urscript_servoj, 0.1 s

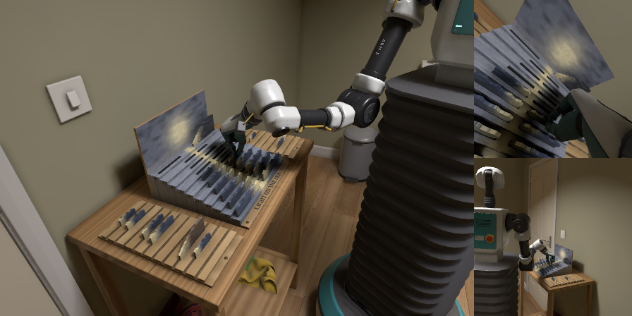R joints 19 3 86 -38 -93 54, 468 -362 926, -15 -14 -98, 43 -90 6, 0, tips 15 37 125, 16 52 126, 7 45 65, -10 42 58, -22 41 52. Torso joints 437. Base. Camera 853 284 1354, -44 -73 -52, -84 54 -6
servoj([0.3372, 0.0455, 1.4938, -0.6674, -1.6224, 0.9498])
rq_move(255)
set_thumb([0.015, 0.037, 0.125])
set_index([0.016, 0.052, 0.126])
set_middle([0.007, 0.045, 0.065])
set_ring([-0.010, 0.042, 0.058])
set_little([-0.022, 0.041, 0.052])
set_torso([0.437])
set_base([0.000, 0.000, 0.0000])

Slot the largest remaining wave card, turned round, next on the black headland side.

servoj([0.3166, 0.0548, 1.5231, -0.6435, -1.6113, 0.9652])
set_thumb([0.016, 0.047, 0.122])
set_index([0.017, 0.050, 0.125])
set_ring([-0.011, 0.042, 0.057])
set_little([-0.021, 0.041, 0.052])
set_base([0.000, 0.000, 0.0002])
